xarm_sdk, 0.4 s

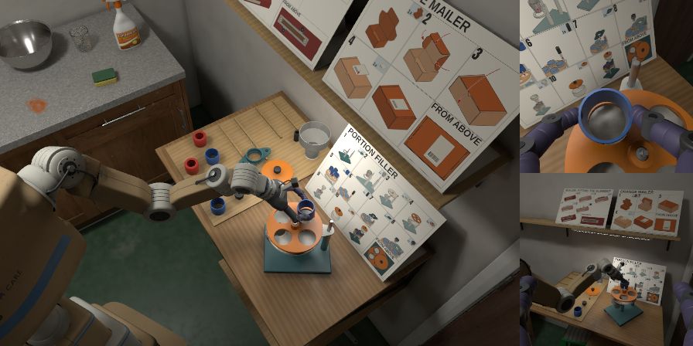R 284 -25 603, 18 98 -7, 98 -18 1, 126, tips 0 -74 146, 0 74 147. L 532 604 219, 63 37 -69, 50 -86 0, 43, tips 0 30 145, 0 -30 146. Base. Camera 704 -8 1289, -27 51 -82, 89 46 0
right.set_servo_cartesian([283.8, -24.7, 603.4, 170.7, -85.8, 89.1])
right.set_gripper_position(850)
right.move_thumb(0.0, -74.4, 146.1)
right.move_index(0.0, 73.6, 146.7)
left.set_servo_cartesian([531.9, 604.3, 218.8, -179.9, -46.7, 30.2])
left.set_gripper_position(293)
left.move_thumb(0.0, 29.6, 145.4)
left.move_index(0.0, -30.5, 146.2)
base.move(0.0, 0.0, 0.0)

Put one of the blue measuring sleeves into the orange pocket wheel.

right.set_servo_cartesian([283.9, -24.7, 603.3, 170.2, -85.9, 89.7])
left.set_servo_cartesian([533.0, 603.9, 216.1, -180.1, -46.8, 30.3])
left.set_gripper_position(193)
left.move_thumb(0.0, 2.0, 135.6)
left.move_index(0.0, 8.8, 129.9)
